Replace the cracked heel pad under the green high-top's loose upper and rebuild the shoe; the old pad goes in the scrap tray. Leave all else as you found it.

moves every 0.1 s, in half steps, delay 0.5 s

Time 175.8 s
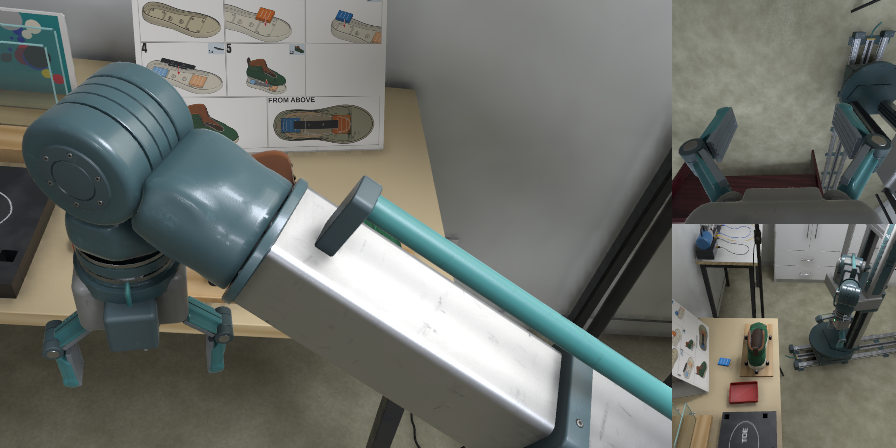C544 R479616325500600500598500519096e501567317

hold
R503500512500494500500
R509500531500486500500
R519502558500474500500
R525502583500462500500
R531504599500454500500
R532504609500450500500
R534504611500448500500
R534502613500448500500
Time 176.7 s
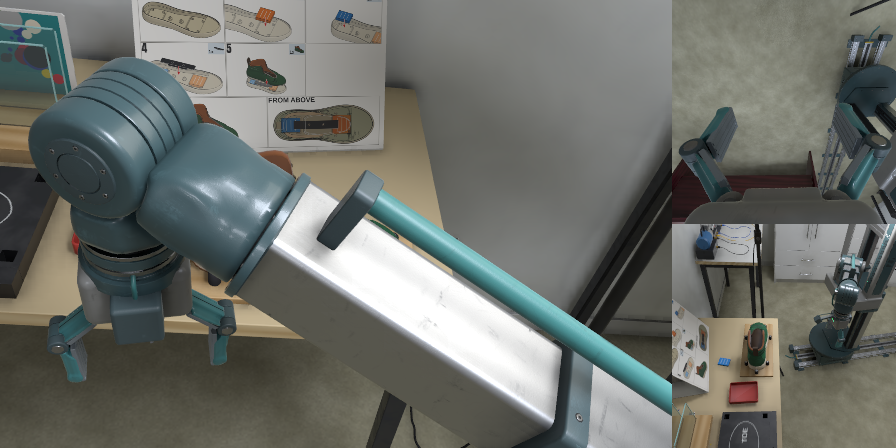C544 R480616327500600500597500523096e501567318

R534502611500448500500
R534502613502448500500
R536504614502448500500
R536504614502448500500
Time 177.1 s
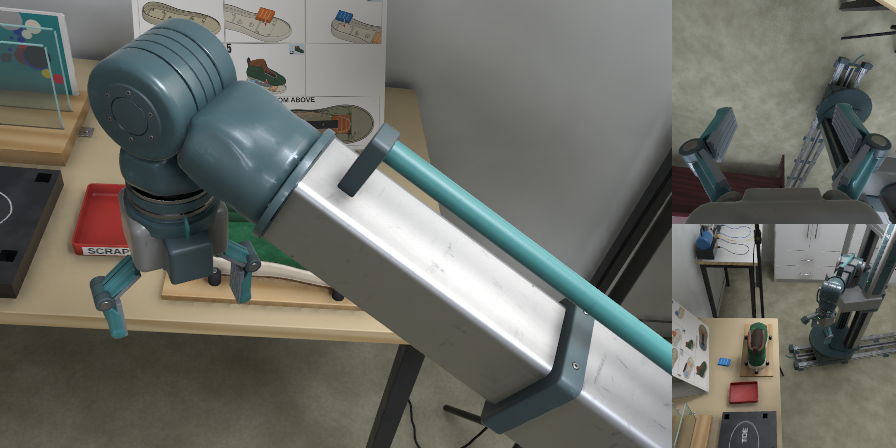C544 R484616342500600500589500545096e505568331

R534504611500450500500
R534504611500450500500
R534504611500448500500
R534504613502448500500
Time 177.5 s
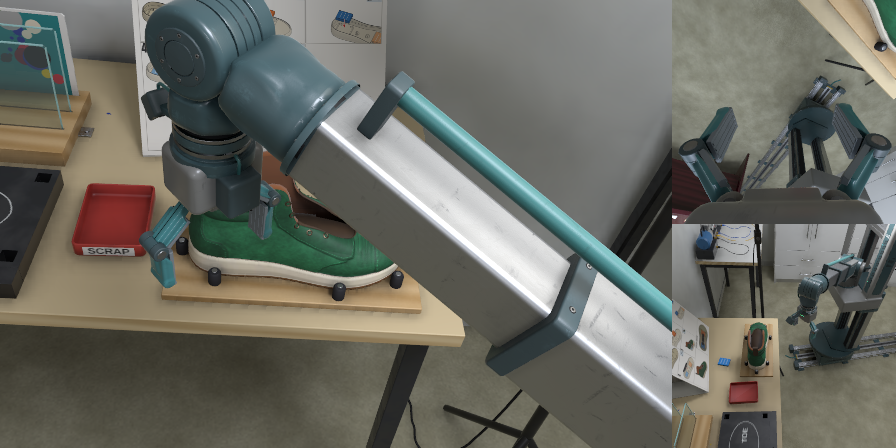C544 R489616360500600499573500568096e509568346

R534502613502448500500
R534502613502448500500
R536502612502448500500
R534504611500448500500
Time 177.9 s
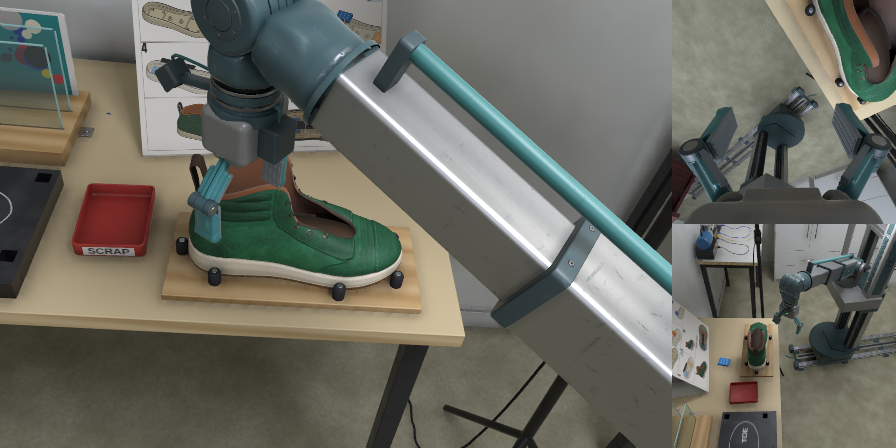C544 R494617377500600499552501586096e513568362

R531502599500454500500
R525502583500462500500
R517502556502474500500
R511502533
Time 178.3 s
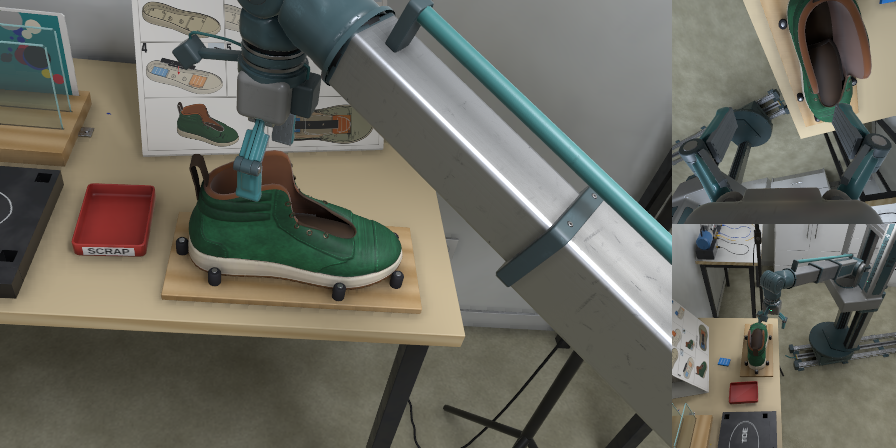C544 R499618395500600500526501597096e517569378

hold
R502500504
hold
hold
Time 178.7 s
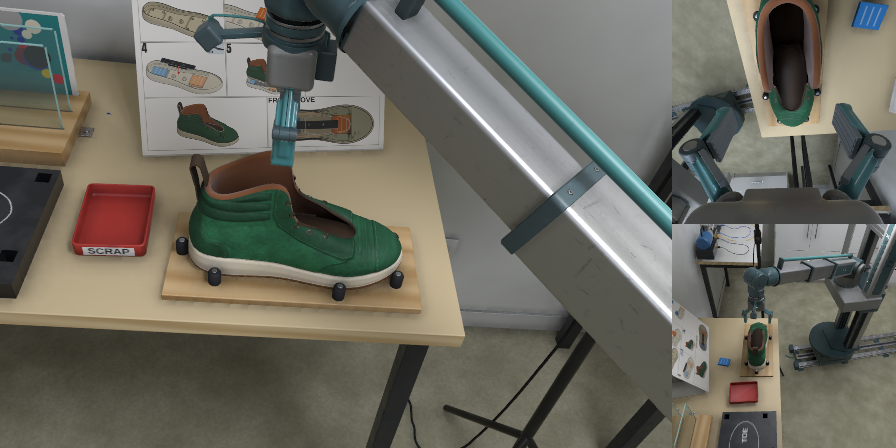C544 R504618410499600499501501600096e521569393

R496516498
R494536495
R491564491500502498500
R489582489
R491590489
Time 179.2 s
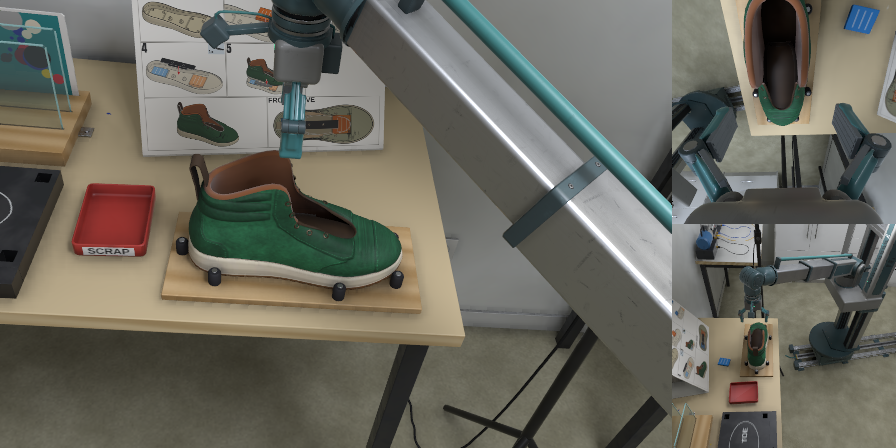C544 R505618413499600500497500600096e522569396

R495590493
R498578498
R498564500
R500542500
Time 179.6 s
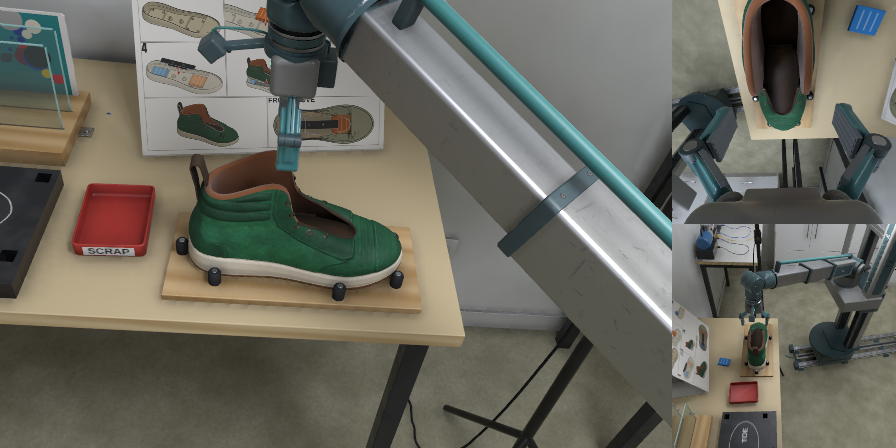C544 R504624412500600500498500600096e521573396

hold
hold
R500502500500500500460
R500500500500500500460
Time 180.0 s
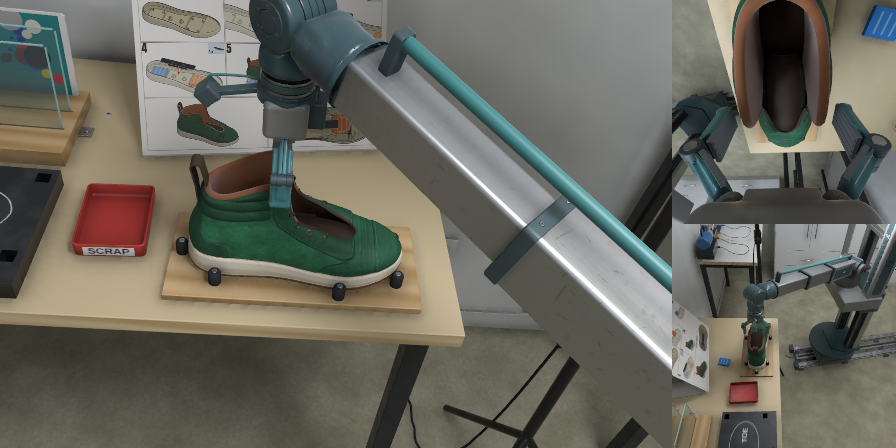C544 R503638411500600500498500600096e520585394

R500500500500500500460
R500500500500500500460
R500500500500500500460
R500500500500500500490
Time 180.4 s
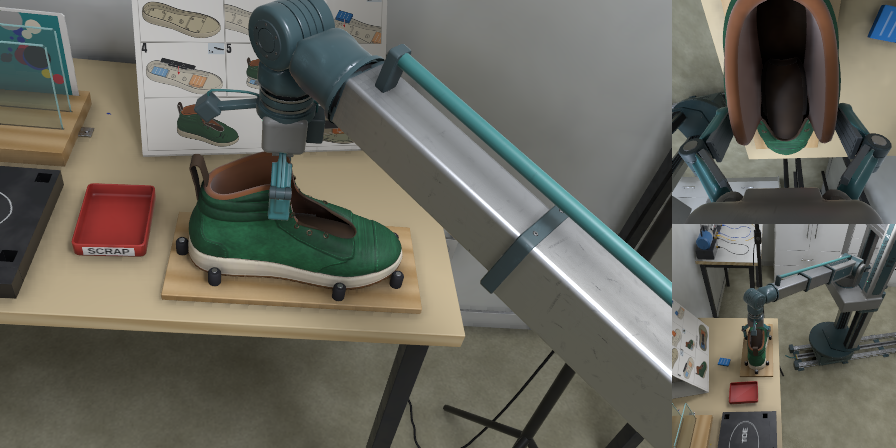C544 R503641411500600500498500600096e520590394

R500502500500500500490
R500504500500500500490
R500506500500500500490
R500502500500500500490
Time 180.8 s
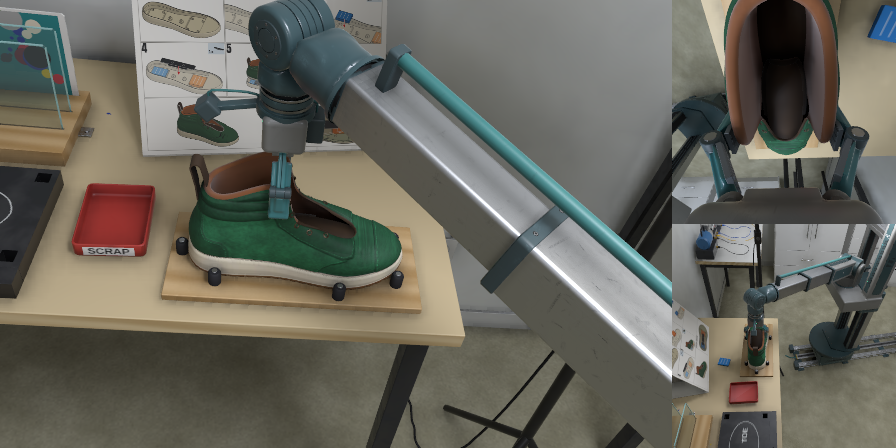C544 R503641411500600500498500600075e520590394

R500502500500500500490
R500504500500500500490
R498504500500500500490
R498504500498500500490
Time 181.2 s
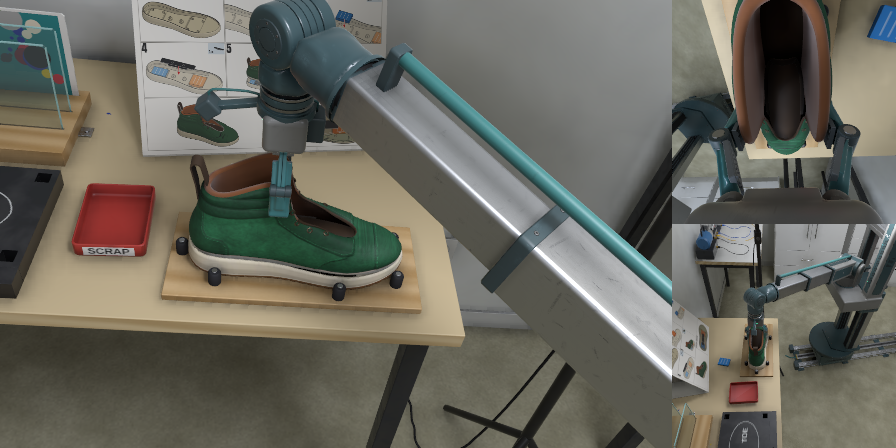C544 R503641411500600500498500600067e520589394

hold
hold
hold
R500492500
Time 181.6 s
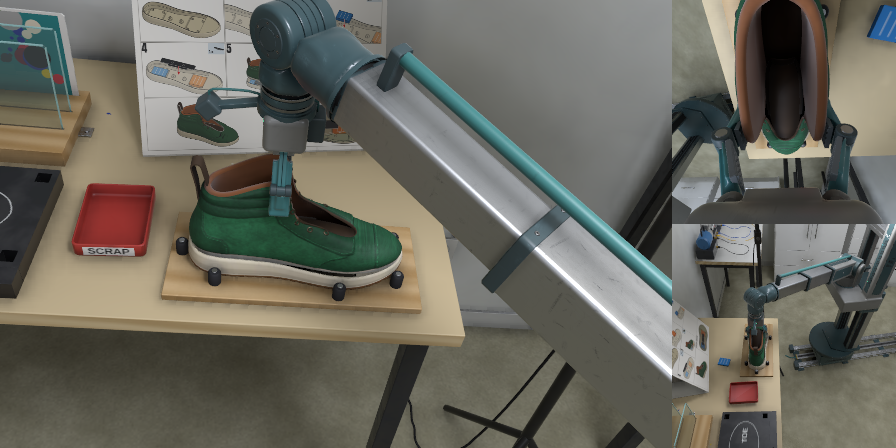C544 R503641411500600500498500600063e520589394

R500478500
R498456500
R503438506500502500500
R521442532502506500500
R543458564502510500500
R562478592500514500500
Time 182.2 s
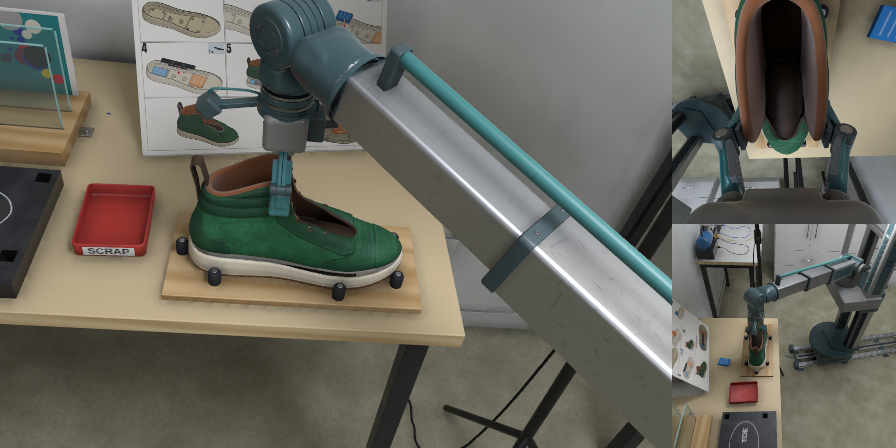C544 R503641411500600500498500600063e520589394

R571490607500514500500
R574496613500514500500
R578498613500516498500
R578500615500516498500
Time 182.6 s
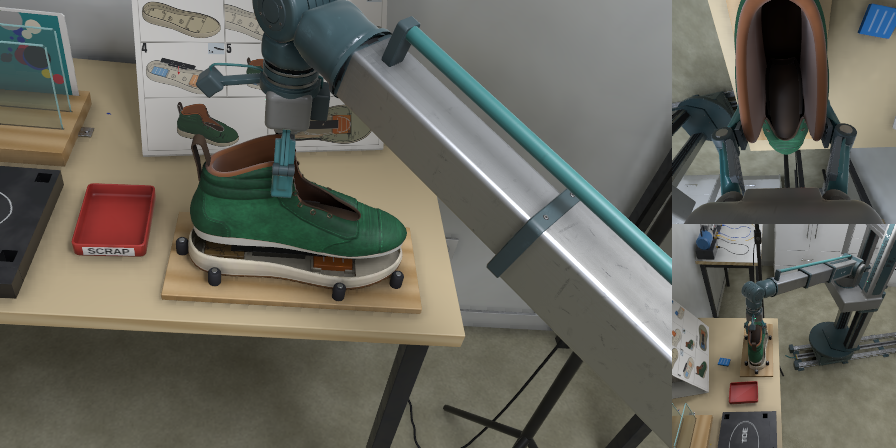C544 R504633413500600500500500600063e521583395

R578502615500516500500
R576504613502516500500
R573512607502516500500
R559536586502516500500
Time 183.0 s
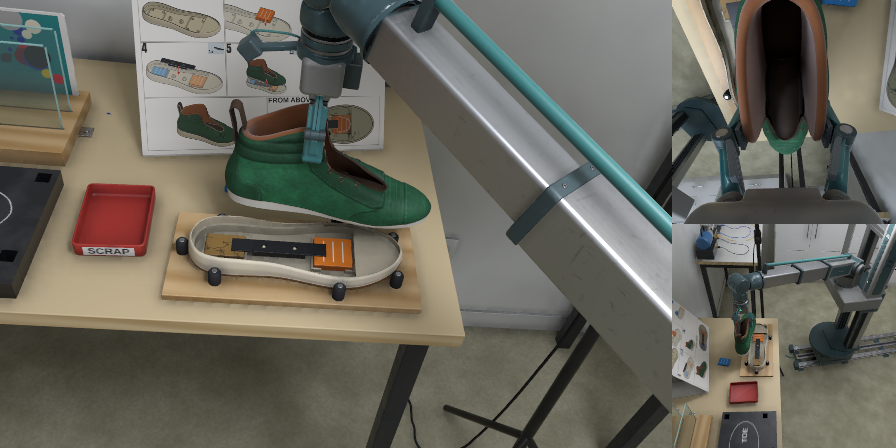C544 R515631430500600500507500600063e529580409

R541562560500514500500
R525576534500512500500
R511576515500510498500
R505558507
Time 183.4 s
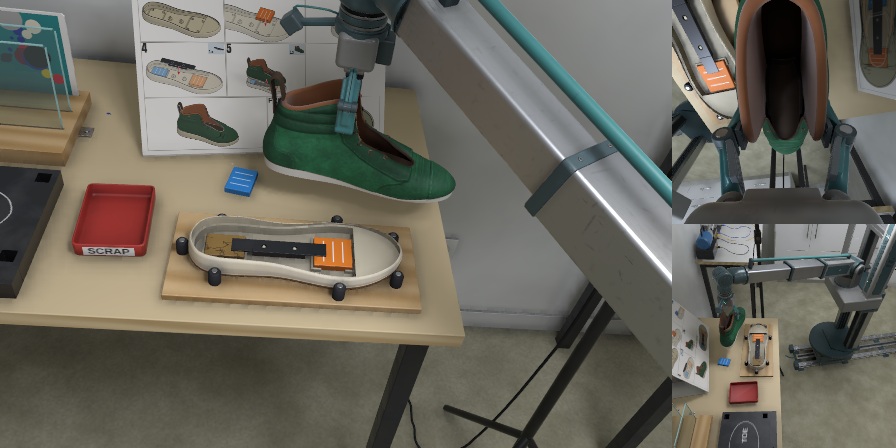C544 R526632448500600500516500599063e539580426

R502542502
R500528500500502500500
R500520500
R500512500
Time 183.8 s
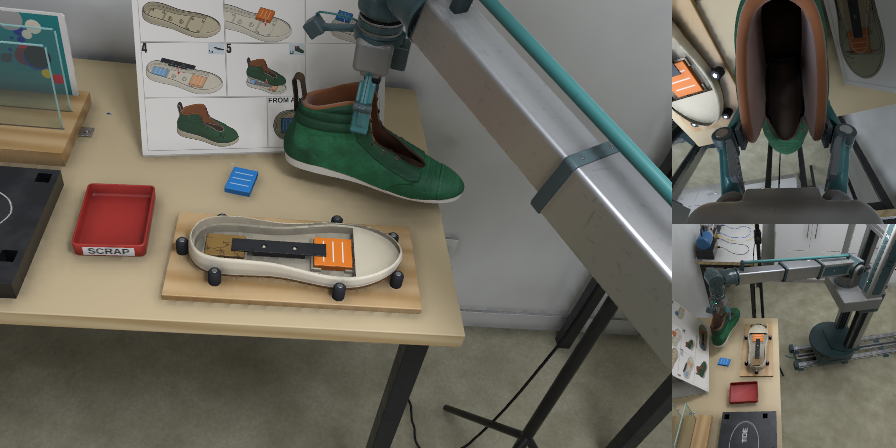C544 R533641457500600500523500597063e546587436

R500508500500500500529
hold
hold
hold
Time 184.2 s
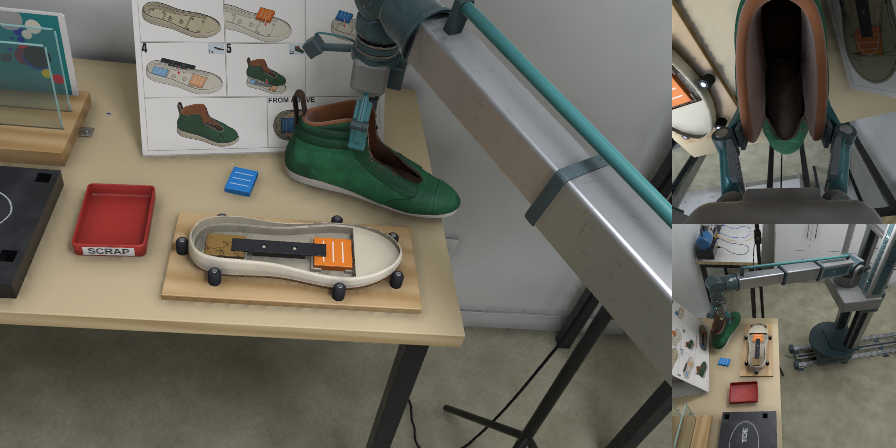C544 R533648458500600500526500597063e546595437

hold
hold
hold
hold
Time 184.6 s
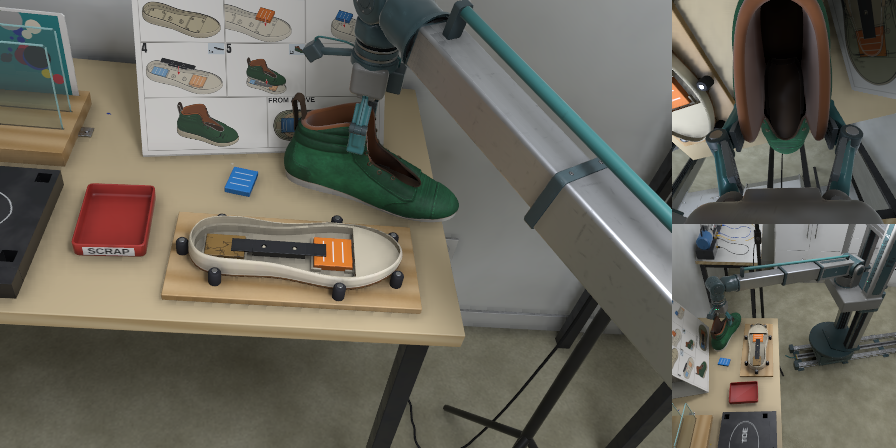C544 R533649458500600500526500597076e546596437

R500482500
R500462500
R500428500
R497408494
R479422466500494500500
R456454430500488500500
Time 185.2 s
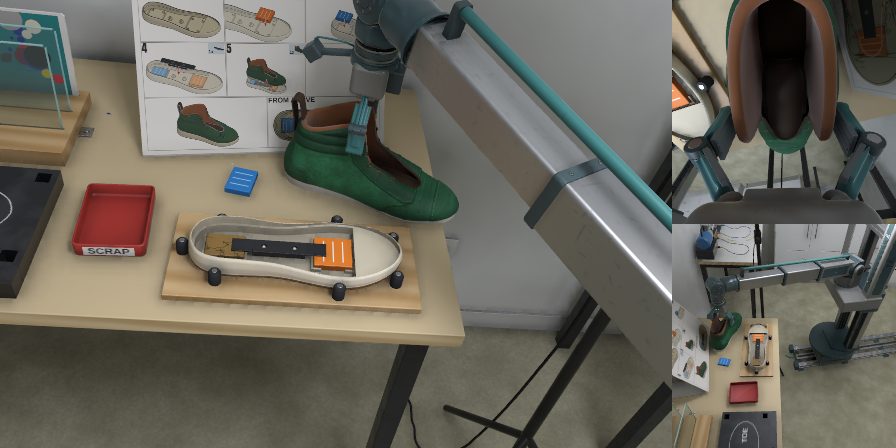C544 R533649458500600500526500597092e546596437

R437484400500482500500
R426502383500480500500
R422510379500478500500
R421514377500478500500
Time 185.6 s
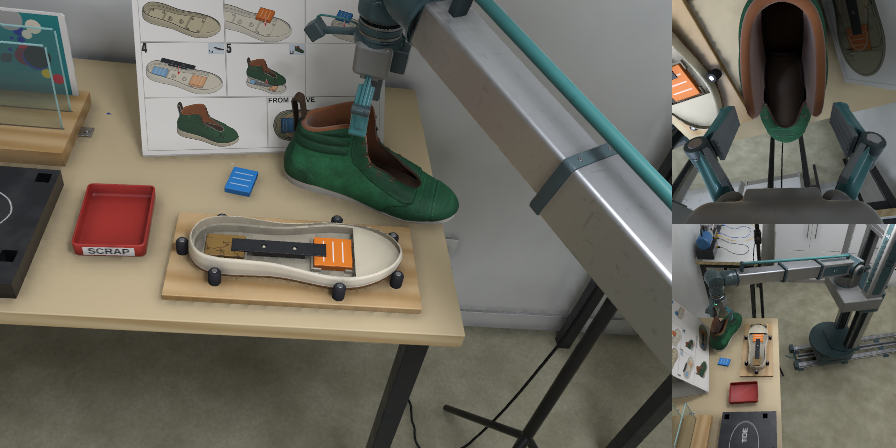C544 R533639458500600500526500597092e546589437

R421516375500478500500
R423522377498480500500
R430542387498482500500
R436566402498484500460
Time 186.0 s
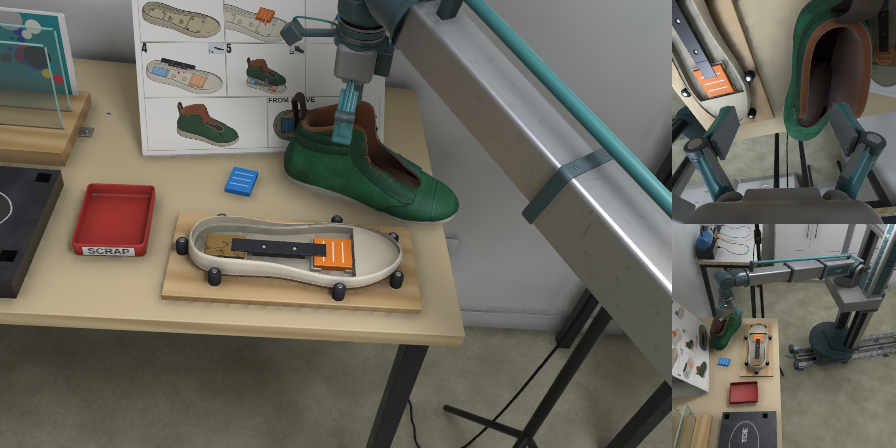C544 R524635443500600500517500599092e539584425

R454590428500488500460
R470600453500492502460
R486592477500496502460
R495574490498498502460
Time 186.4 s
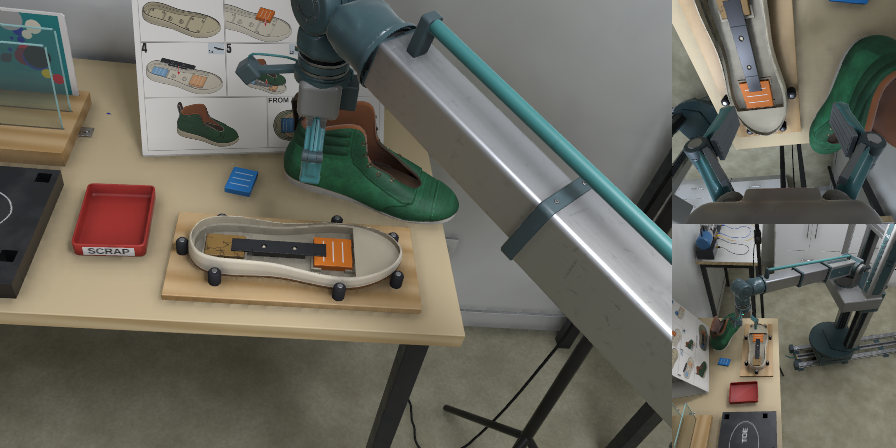C544 R512638423500600500505500600092e529586407

R498546496500500500464
R500524498500500500500
R500508500
hold
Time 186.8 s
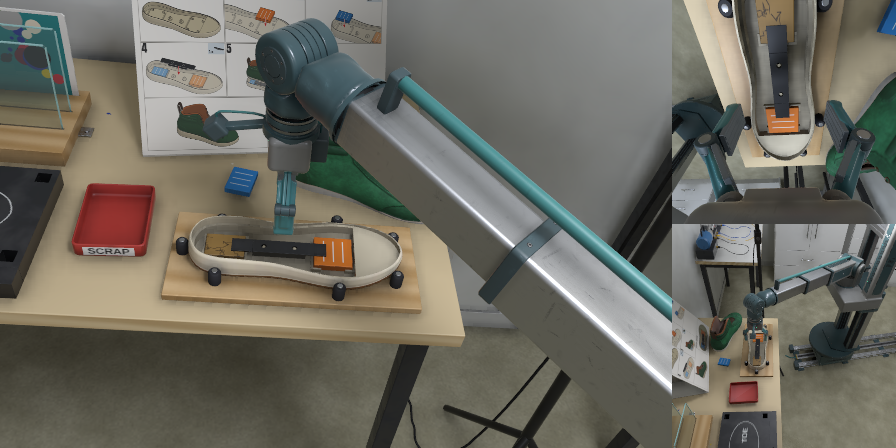C544 R505651412500600500499500600076e522597395

hold
hold
hold
R500516500
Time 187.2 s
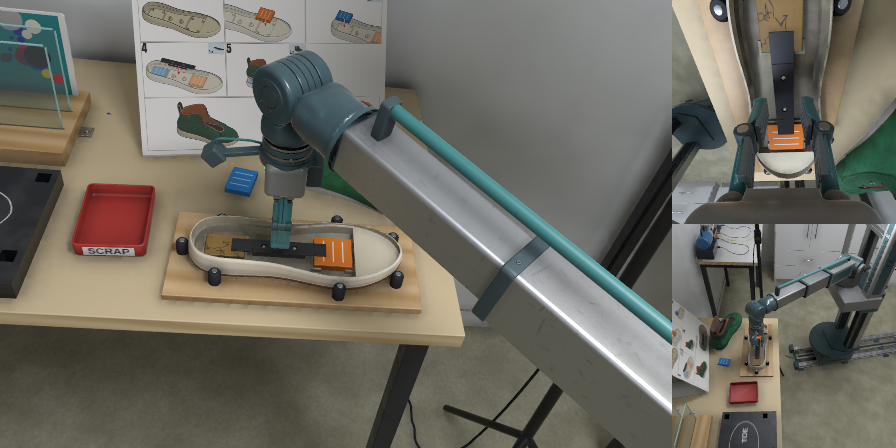C544 R505659411500600500499500600034e522605394

R500534500
R500546500
R500548500
R500534500
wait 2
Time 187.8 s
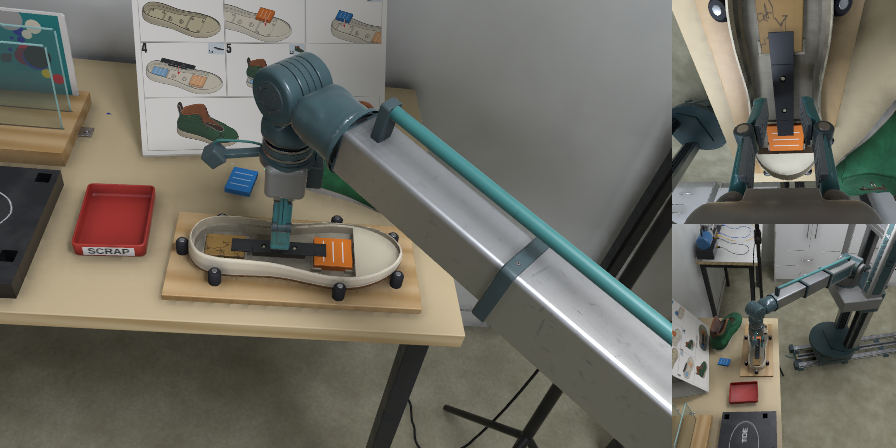C544 R505660411500600500499500600034e522605394

R500502500500500500466
hold
hold
hold
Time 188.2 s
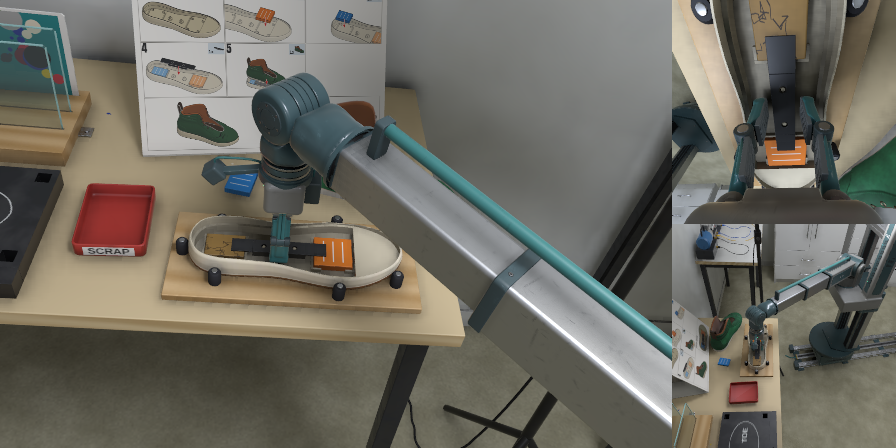C544 R505667411500600500499500600034e522612394

hold
hold
hold
hold
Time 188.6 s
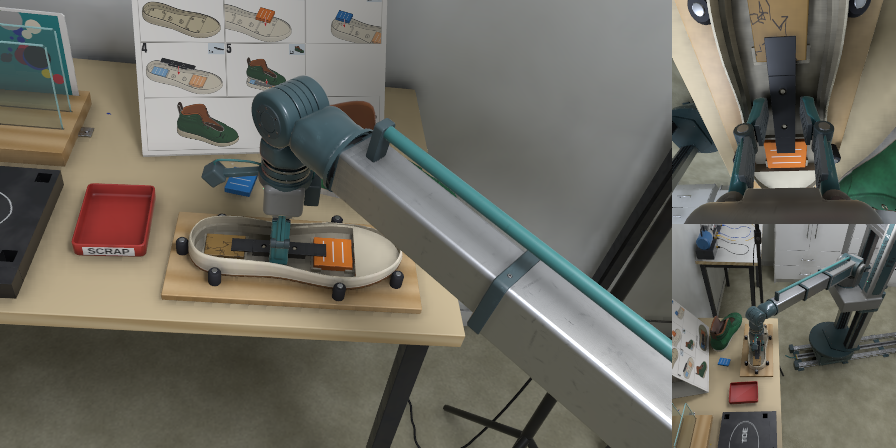C544 R505667411500600500499500600032e522612394

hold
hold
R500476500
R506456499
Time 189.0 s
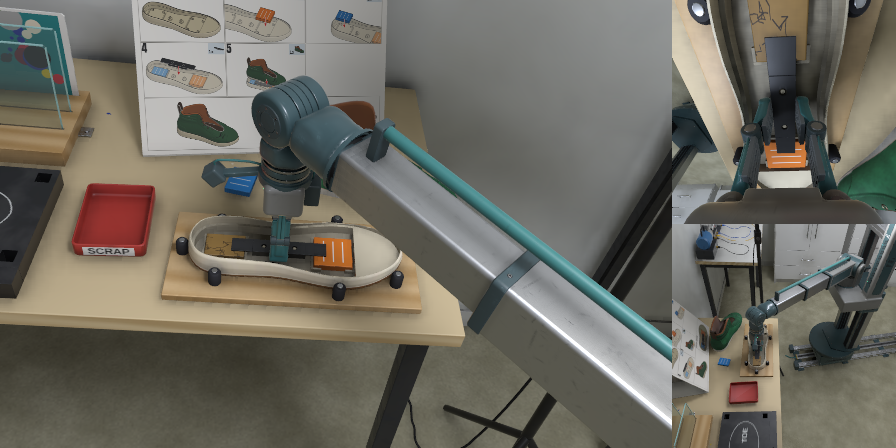C544 R505667411500600500499500600023e522612394

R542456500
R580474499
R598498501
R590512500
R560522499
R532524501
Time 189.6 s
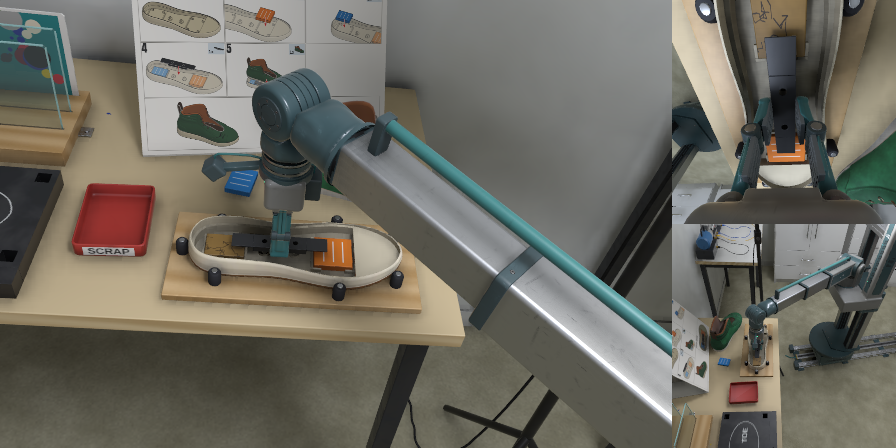C544 R505665411500600500499500600023e522610394

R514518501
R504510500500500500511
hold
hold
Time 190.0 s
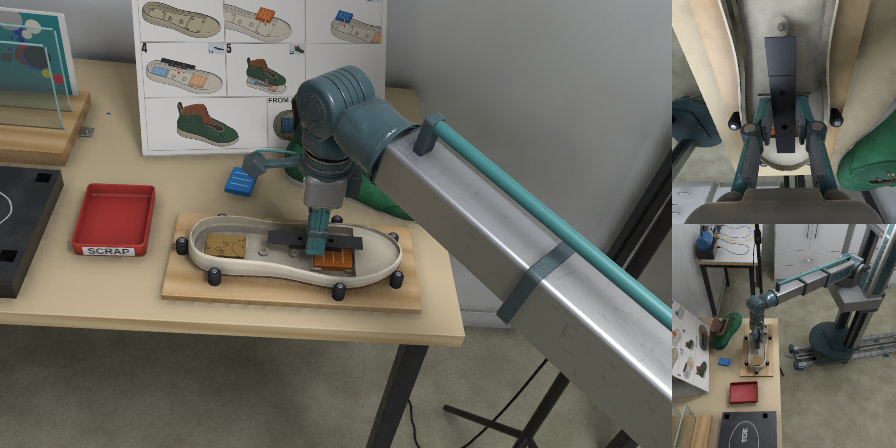C544 R518663411500600500499500600024e534608393

hold
hold
hold
hold
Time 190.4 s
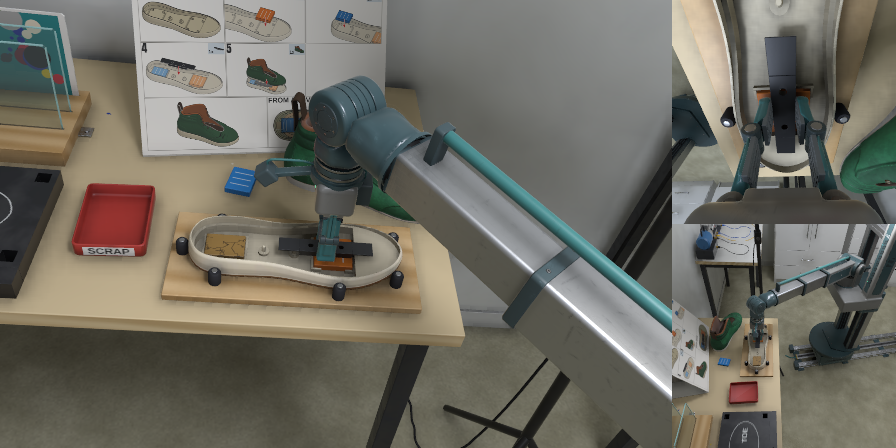C544 R521665412500600500499500600023e538611393

hold
hold
hold
R496484502
R484472501500500500509
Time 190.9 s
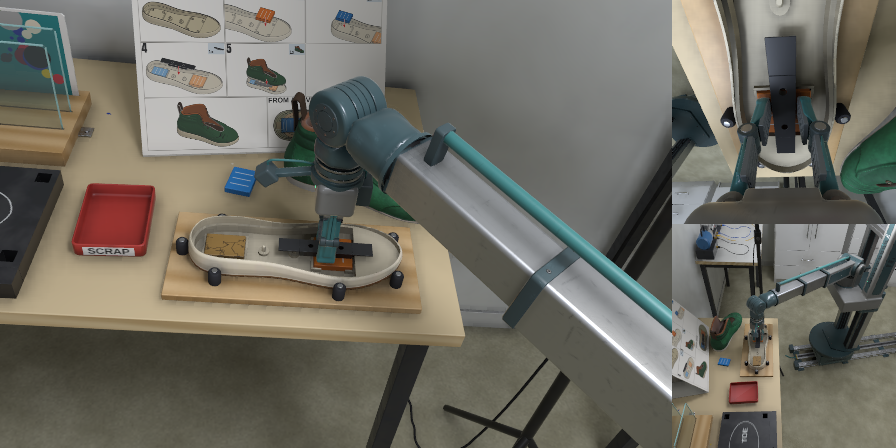C544 R521665411500600500499500600033e538611393

R450470500
R412480500
R378492499
R361500500
R359502500
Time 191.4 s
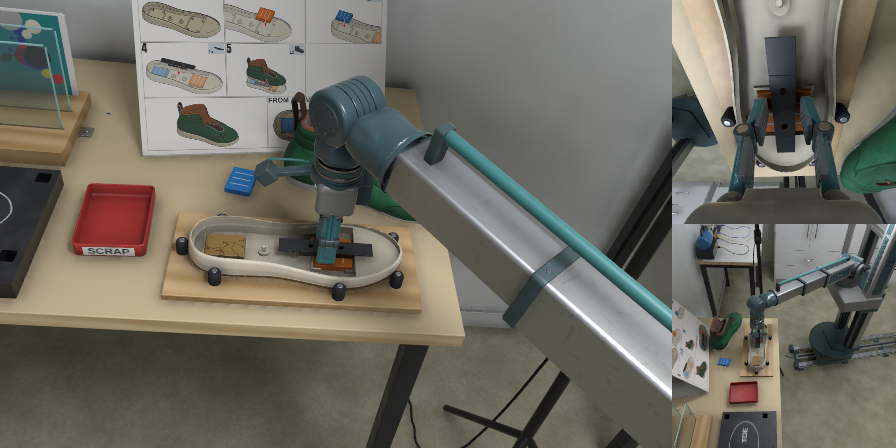C544 R521665412500600500499500600034e538611393

R369504500
R402510499
R436514498
R470514499
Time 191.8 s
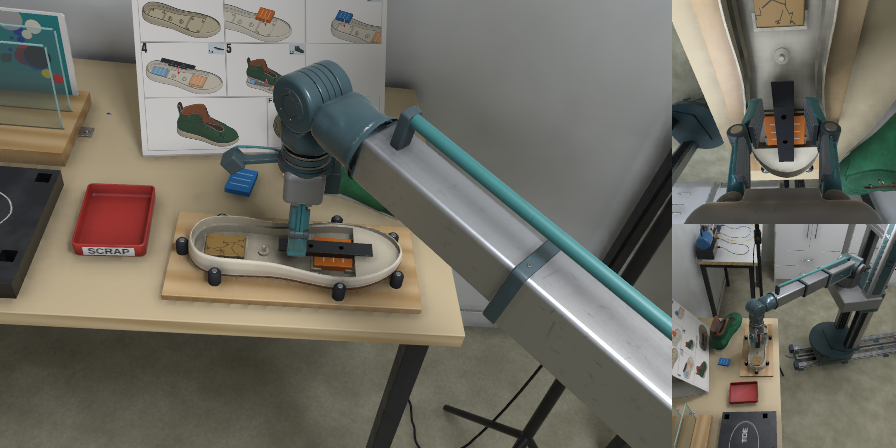C544 R508661411500600500499500600043e528607394

hold
hold
hold
hold
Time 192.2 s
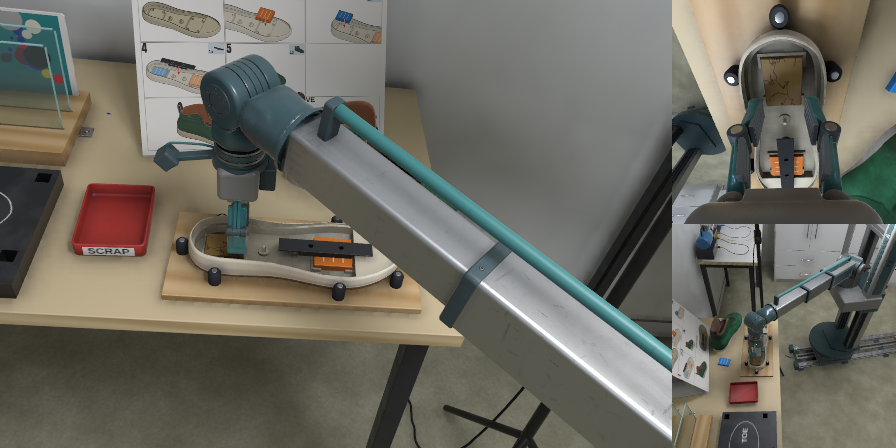C544 R489662411500600500499500600043e508608394

R498508500
R498514500
R498522500
R500526500
R500522500
hold
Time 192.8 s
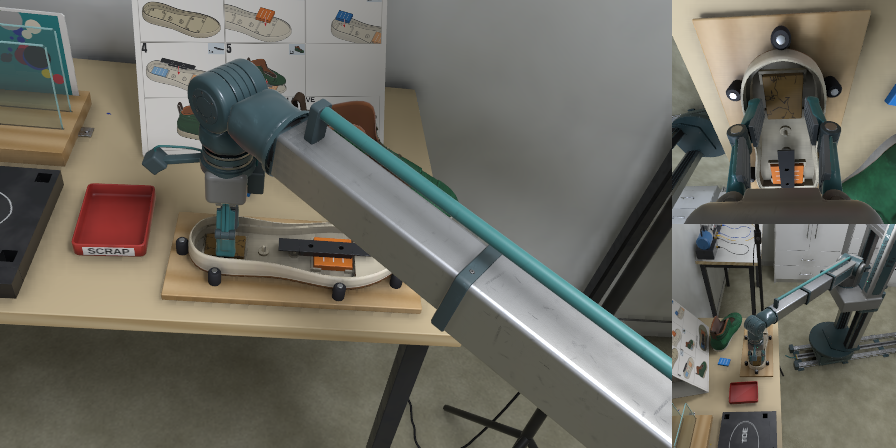C544 R486664411500600500499500600043e505609394

hold
hold
R500500500500500500460
R500500500500500500460
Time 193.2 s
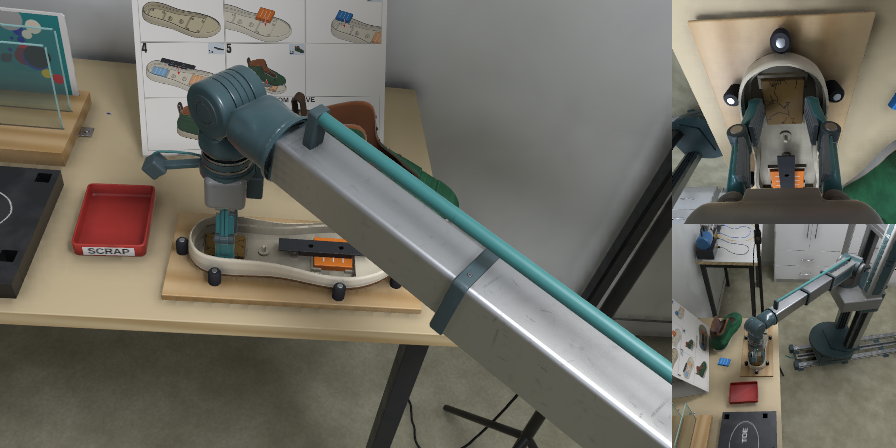C544 R486666411500600500499500600043e505611394

R500500500500500500460
R500500500500500500490
R500500500500500500490
R500500500500500500490
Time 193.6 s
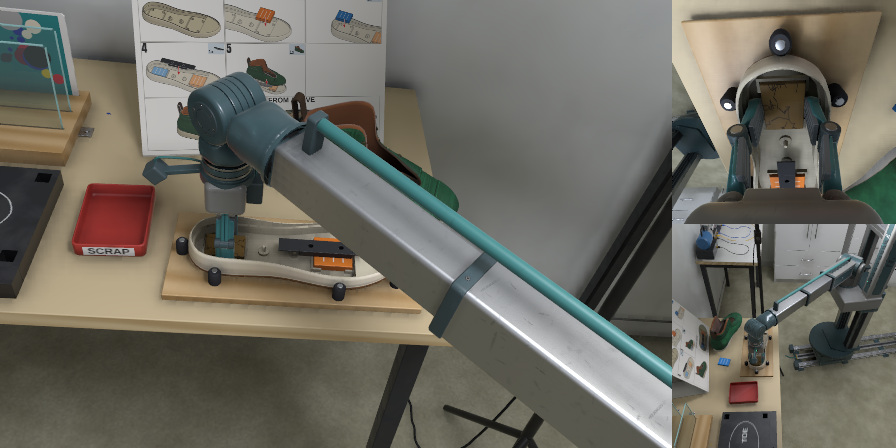C544 R486668411500600500499500600043e505613394

hold
hold
hold
hold
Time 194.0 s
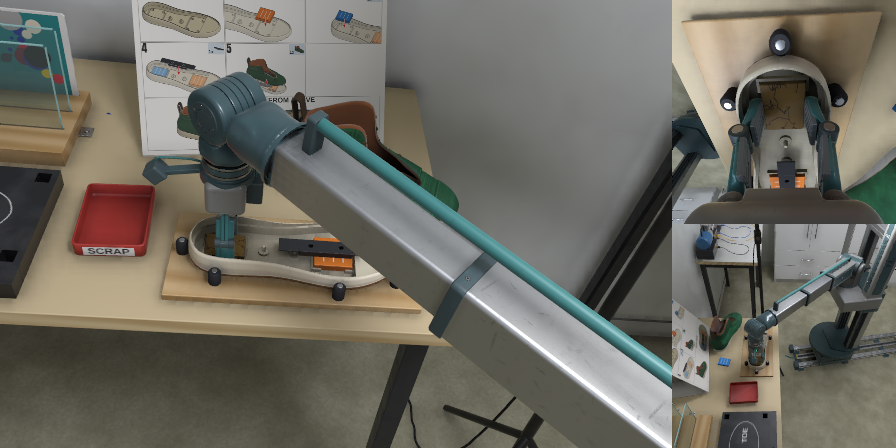C544 R486668411500600500499500600041e505613395

R500488500
R500474500
R500454500
R498442500500498500500
R482444504500486500500
R459456510500472500500
R436476516500460500500
R420492519500454500500
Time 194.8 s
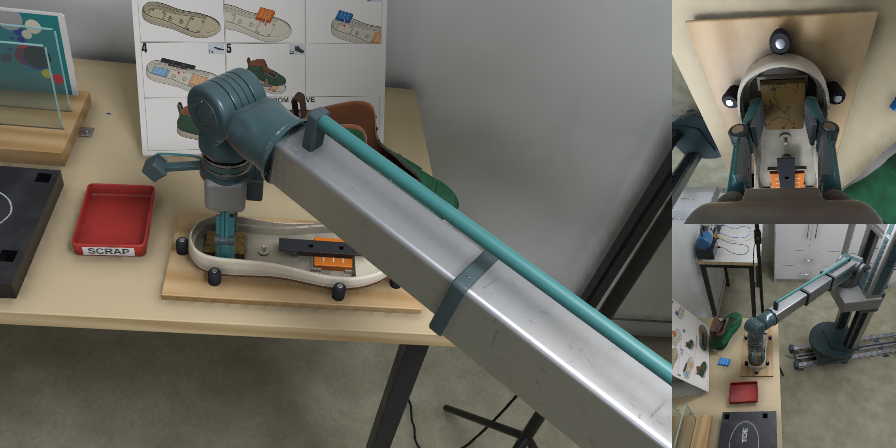C544 R486666411500600500499500600041e505612394

R412502522500454500500
R408506524500454500500
R406508524500454500500
R406506524500452500500
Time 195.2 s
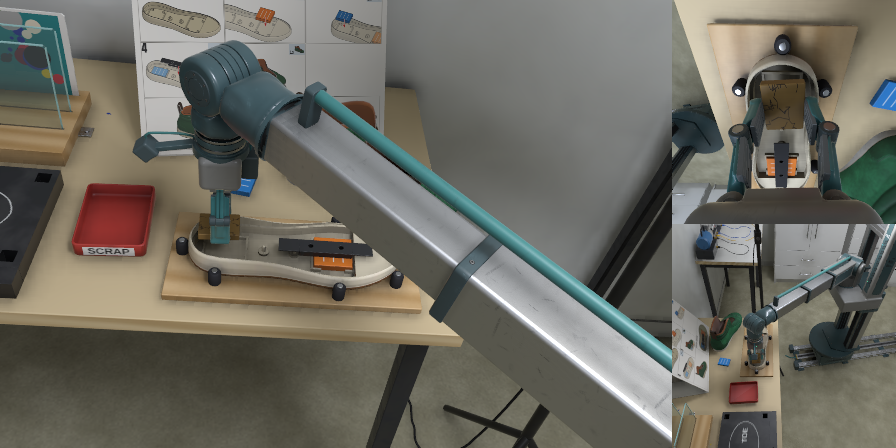C544 R483658412500600500490500600041e502604395

R406506522500452500500
R408506524500452500500
R414512522500456502500
R420518519500460502500
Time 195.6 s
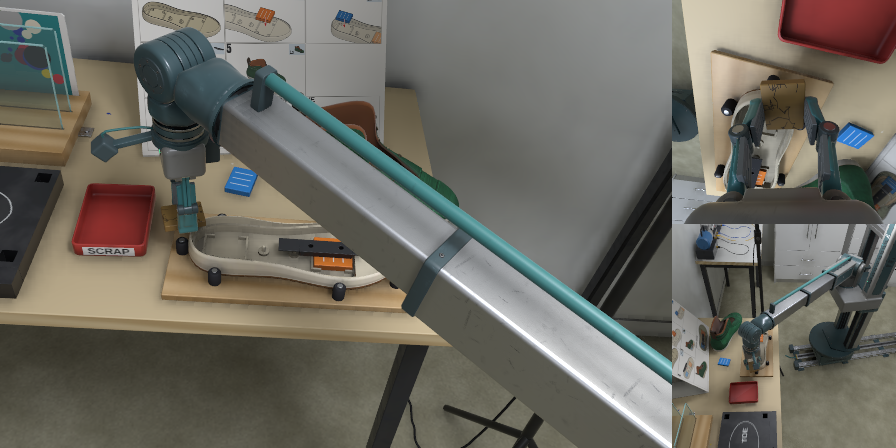C544 R469658415500600500466500594041e490603399

R443526513500472502500
R463530509500482500500
R484524505
hold
